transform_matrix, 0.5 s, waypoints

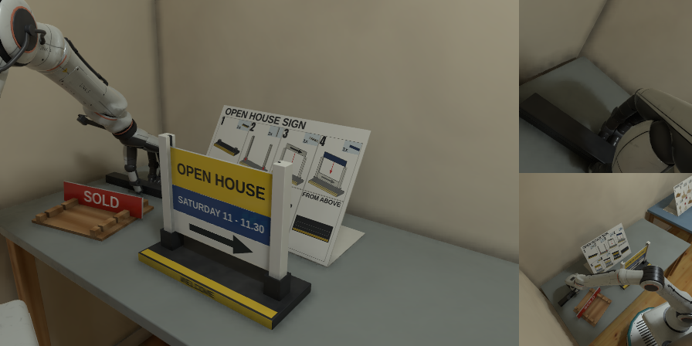R 555 565 22, 0 0 -100, 91 41 1, 32, tips 22 37 177, 30 90 178, 6 91 177, -17 91 172, -39 106 155. Base. Camera 161 -524 467, 56 76 -34, 81 -59 2
matrix: -0.406 0.914 0.005 0.555 0.914 0.406 0.001 0.565 -0.001 0.005 -1.000 0.022; gripper: 0.032; thumb: 0.022 0.037 0.177; index: 0.030 0.090 0.178; middle: 0.006 0.091 0.177; ring: -0.017 0.091 0.172; little: -0.039 0.106 0.155
base: 0.000 0.000 0.000

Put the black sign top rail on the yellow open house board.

matrix: -0.391 0.921 0.000 0.535 0.921 0.391 -0.002 0.536 -0.002 -0.001 -1.000 0.100; gripper: 0.017; thumb: 0.022 0.045 0.175; index: 0.029 0.084 0.177; middle: 0.006 0.088 0.177; ring: -0.017 0.092 0.172; little: -0.039 0.105 0.155
